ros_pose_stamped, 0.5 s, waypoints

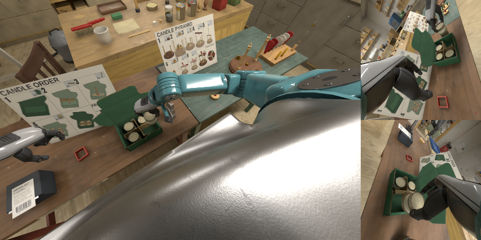R 380 -73 175, 11 -8 -99, 59 81 0, 32, tips 15 15 124, 15 77 125, 6 45 62. L 401 249 253, 12 8 -99, -58 81 0, 35, tips 15 -12 124, 15 -80 126, 6 -44 74. Base. Camera 79 -36 649, 38 -26 -89, -56 -83 0
right_pose: {position: {x: 0.3801, y: -0.0734, z: 0.1753}, orientation: {x: 0.310, y: 0.948, z: -0.022, w: 0.068}}
right_gripper: {position: 0.0317}
right_thumb: {thumb_x: 0.0153, thumb_y: 0.0145, thumb_z: 0.1241}
right_index: {index_x: 0.0153, index_y: 0.0774, index_z: 0.1253}
right_middle: {middle_x: 0.0061, middle_y: 0.0450, middle_z: 0.0623}
left_pose: {position: {x: 0.4007, y: 0.2485, z: 0.2528}, orientation: {x: -0.305, y: 0.950, z: 0.019, w: 0.068}}
left_gripper: {position: 0.0347}
left_thumb: {thumb_x: 0.0152, thumb_y: -0.0125, thumb_z: 0.1243}
left_index: {index_x: 0.0152, index_y: -0.0805, index_z: 0.1256}
left_middle: {middle_x: 0.0062, middle_y: -0.0438, middle_z: 0.0744}
base: {forward: 0.0000, left: 0.0000, turn_left: 0.000}

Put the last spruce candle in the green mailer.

right_pose: {position: {x: 0.3914, y: -0.0463, z: 0.1284}, orientation: {x: 0.310, y: 0.948, z: -0.021, w: 0.068}}
right_gripper: {position: 0.0166}
right_thumb: {thumb_x: 0.0161, thumb_y: 0.0285, thumb_z: 0.1221}
right_index: {index_x: 0.0170, index_y: 0.0634, index_z: 0.1233}
right_middle: {middle_x: 0.0061, middle_y: 0.0450, middle_z: 0.0622}
left_pose: {position: {x: 0.4012, y: 0.2494, z: 0.2528}, orientation: {x: -0.306, y: 0.950, z: 0.020, w: 0.068}}
left_gripper: {position: 0.0343}
left_thumb: {thumb_x: 0.0152, thumb_y: -0.0124, thumb_z: 0.1243}
left_index: {index_x: 0.0154, index_y: -0.0800, index_z: 0.1256}
left_middle: {middle_x: 0.0062, middle_y: -0.0431, middle_z: 0.0737}
